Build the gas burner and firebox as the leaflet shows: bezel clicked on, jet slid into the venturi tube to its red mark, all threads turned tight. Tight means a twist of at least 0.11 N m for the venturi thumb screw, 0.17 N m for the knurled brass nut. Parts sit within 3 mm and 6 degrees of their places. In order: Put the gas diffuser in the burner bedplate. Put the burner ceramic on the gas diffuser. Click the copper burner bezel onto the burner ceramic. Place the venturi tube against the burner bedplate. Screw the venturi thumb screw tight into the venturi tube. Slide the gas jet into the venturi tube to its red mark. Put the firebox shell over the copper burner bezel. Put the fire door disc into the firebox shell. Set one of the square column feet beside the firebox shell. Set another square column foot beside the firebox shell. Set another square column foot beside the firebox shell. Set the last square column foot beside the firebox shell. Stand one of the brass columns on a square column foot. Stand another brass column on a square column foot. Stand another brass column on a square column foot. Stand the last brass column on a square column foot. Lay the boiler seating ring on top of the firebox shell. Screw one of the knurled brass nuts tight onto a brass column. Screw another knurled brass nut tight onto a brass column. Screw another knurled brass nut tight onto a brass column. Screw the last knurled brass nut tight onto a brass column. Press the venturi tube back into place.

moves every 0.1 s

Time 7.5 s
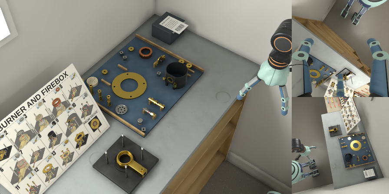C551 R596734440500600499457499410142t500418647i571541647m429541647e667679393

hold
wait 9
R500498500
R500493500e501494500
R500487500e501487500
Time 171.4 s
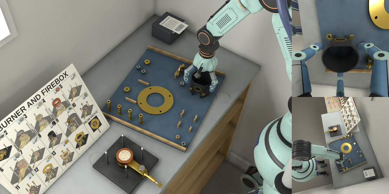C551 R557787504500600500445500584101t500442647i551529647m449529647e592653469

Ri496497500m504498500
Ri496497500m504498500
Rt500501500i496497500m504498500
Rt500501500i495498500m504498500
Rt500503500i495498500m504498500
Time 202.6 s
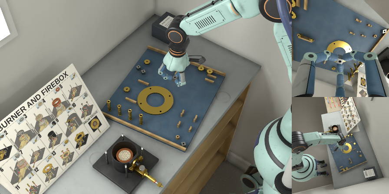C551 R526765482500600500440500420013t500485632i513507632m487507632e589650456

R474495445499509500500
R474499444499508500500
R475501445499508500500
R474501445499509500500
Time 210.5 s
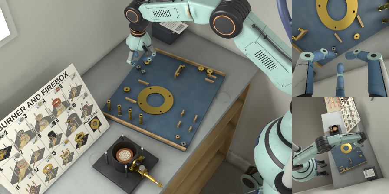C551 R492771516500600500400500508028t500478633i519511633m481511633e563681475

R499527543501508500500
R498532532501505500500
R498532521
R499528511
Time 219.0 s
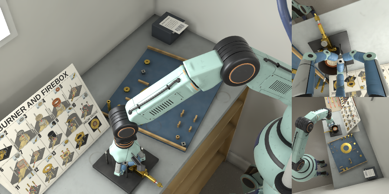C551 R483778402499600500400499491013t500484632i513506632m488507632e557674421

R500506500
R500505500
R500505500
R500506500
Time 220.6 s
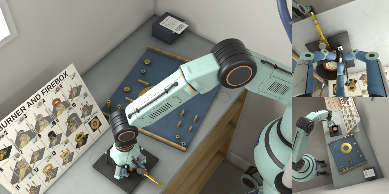C551 R483782402499600500400499491022t500480632i516509632m484509632e556676421

hold
Ri501501500
hold
hold
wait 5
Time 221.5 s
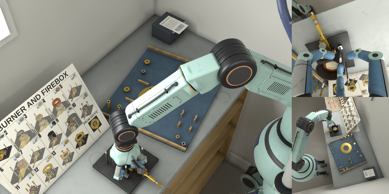C551 R483782402499600500400499491032t500476632i521512632m479512632e556676421

R500493500
R501486498500499499500t500495500i505503500m495503500
R504485488502492497500
R508491478504486495500
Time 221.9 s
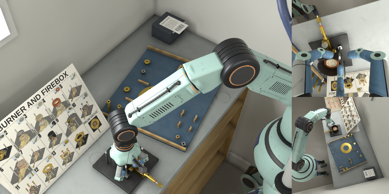C551 R484777398502600502402502482041t500472632i525514632m475514632e557675420

R508505476504486495500
R507520480503488495500
R504532489502493497500
R501538497
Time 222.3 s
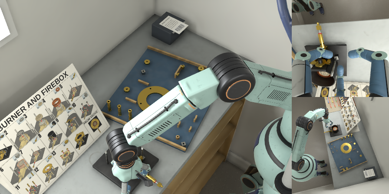C551 R487787392507600507405509469043t500471632i526515632m474515633e554681413

R500535500
R500528500
R501521500
R500513500
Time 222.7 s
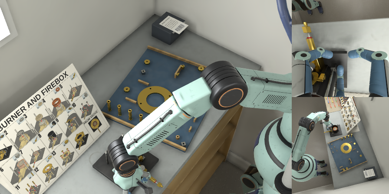C551 R487798392507600507405509469043t500471632i526515632m474515633e550688412

hold
R500501500
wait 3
R500500501
hold
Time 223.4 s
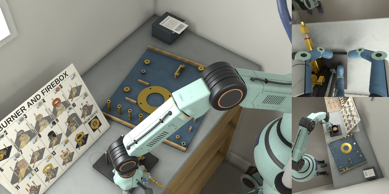C551 R487799392507600507405508469043t500471632i526515632m474515633e550688412

R501500502
R503500503
R503500504
R502500504
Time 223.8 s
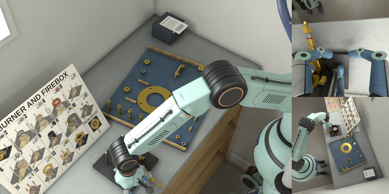C551 R488799393507600507405508469043t500471632i526515632m474515633e550687413

R502500504
R503500504
R500500500
hold
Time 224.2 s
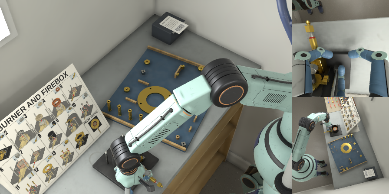C551 R488799394506600507405508468043t500471632i526515632m476517632e550687413

Rm498497500
hold
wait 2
R499500498m498497500
R497500496
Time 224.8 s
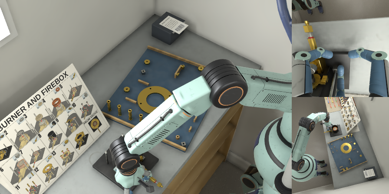C551 R488799393507600507405508469043t500471632i526515632m475515632e550687413

R497500496
R498500498m500500501
R499500499m501502500
Rm501502500
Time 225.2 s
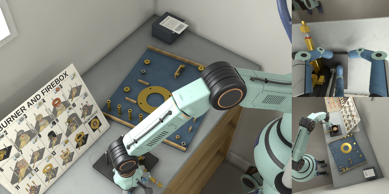C551 R487799392507600507405508469043t500471632i526515632m474513633e550688412

hold
hold
hold
R499491500
R499482500
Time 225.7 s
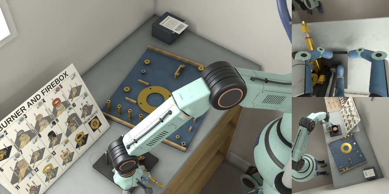C551 R486798392507600507405508469043t500471632i526515632m474515633e550687412

R500471500
R501461501t500505500i496498500m504498500
R500450503500502500500
R500447509500505500500t500505500i496498500m504498500
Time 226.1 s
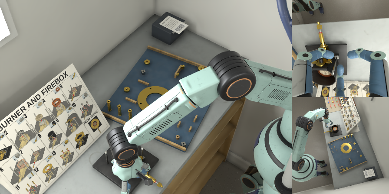C551 R486784392506600506405508469039t500473632i524514632m476514633e555679414

R502459529500511501500t500503500i496498500m504498500
R504477550500518501500t500498500i499500500m501499500
R504488560500522501500t500501499i496498498m504498498
R504494563501523502500t500499500i499499500m501499500
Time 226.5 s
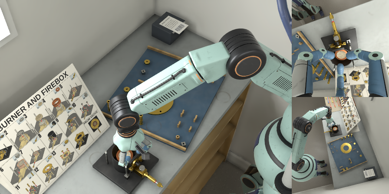C551 R488769411506600505400506493032t500476632i520512632m480512632e561669425

R504497563501525502500t500503499i496497498m504497498
R505498562501526502500t500500501i500500501m501500500
R504500561501526502500t500503499i496498498m504498498
R504500562501527502500t500501500i499500500m501500500
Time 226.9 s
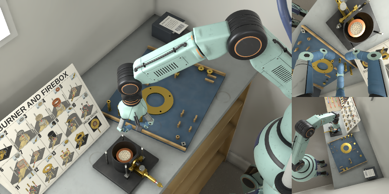C551 R490768439504600503405503533026t500477632i518510631m483510631e564665438

R504500562500527502500t500501501i501501502m498501502
R505500562500527501500i502501502
R505500561501527501500m498501501
R505500562501527502500
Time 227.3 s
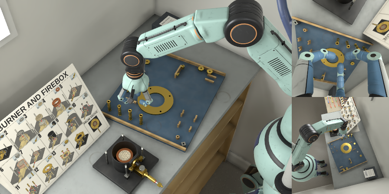C551 R492768466503600502427501568027t500478633i518511633m481511633e565666450

R505500563500527502500
R505501563500526501500
R504503561500525501500
R504506560500524501500
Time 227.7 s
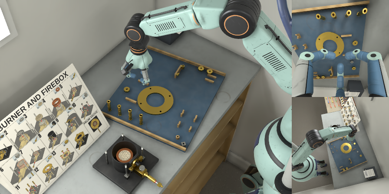C551 R494768493502600500460500592027t500478633i518511633m481511632e566670463

R505511561500523501500
R505517558500520501500
R504525550501515501500
R503532540501509501500
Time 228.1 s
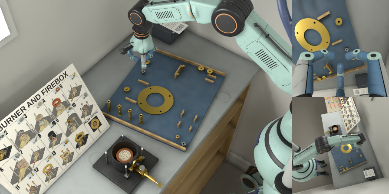C551 R496776519501600499489501599027t500478633i518511633m481511632e564681476

R501533525501504501500
R500530514
R500522506
R500515501
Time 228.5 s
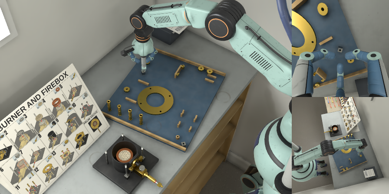C551 R496787526500600499493501600027t500478633i518511633m481511632e561691482

R501508500
hold
hold
hold
hold
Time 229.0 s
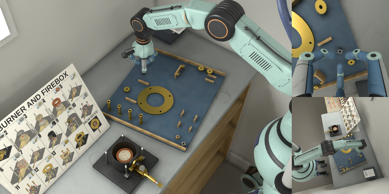C551 R496790527500600500493500600027t500478633i518511633m481511632e561691482

R499507499
R500515499
R500520500500501500500
R500522500
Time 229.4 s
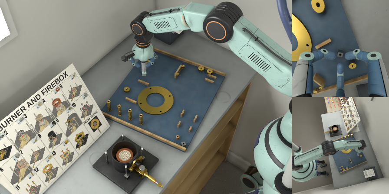C551 R496796526500600500494500600027t500478633i518511633m481511632e560694483

R500518500
R501512500
hold
R500501500
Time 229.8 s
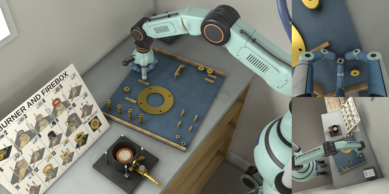C551 R496802526500600500494500600027t500478633i518511633m481511632e559697483

hold
Rt500506500i496498500m504498500
hold
Ri496497500m504498500
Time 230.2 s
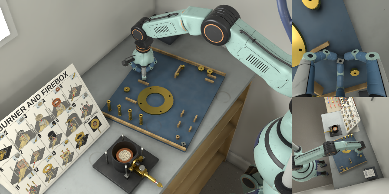C551 R496801526500600500494500600019t500483633i516509633m484509632e559697483

Rt500504500i496497500m504497500
Rt500504500i496497500m504497500
Rt500499500i499500500m504497500
Rt500501498i496498497m503499498
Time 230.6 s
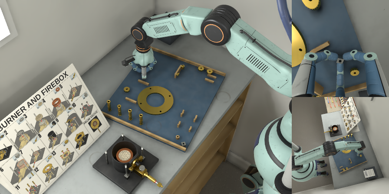C551 R496801526500600500494500600015t500485633i514508634m487508633e559697483

Rt500504496i493496495m506497495
hold
hold
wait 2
R500499500
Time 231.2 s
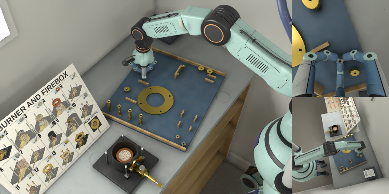C551 R496801526500600500494500600014t500485632i513507632m487507632e559697483

R500496500m506497496
R500490500
R500483500i493496495
R500472499500498500500t500505497
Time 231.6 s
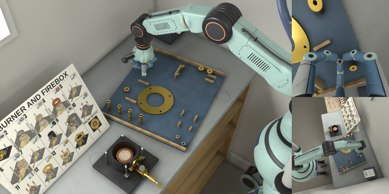C551 R496796526500600500493500600014t500485632i513507632m487507632e560694483

R499463496500497499500m507497495
R496454488500495499500
R493451478500493500500
R490456466499492500500i492495495m508496495
